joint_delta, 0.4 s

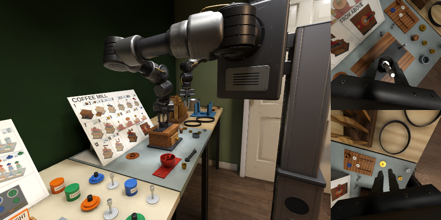R joints 107 39 -124 105 -64 7 25, 511 -311 1032, 0 0 -100, -78 -63 0, 15. L joints 89 15 -107 112 -57 -25 -46, 488 18 996, 28 -31 -91, -74 -67 0, 39. Torso joints 854. Base. Camera -33 698 1227, 58 -79 -19, -81 -59 -4

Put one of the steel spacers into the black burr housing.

R457423535412510550531513 L547523521571461522561500 B500500500
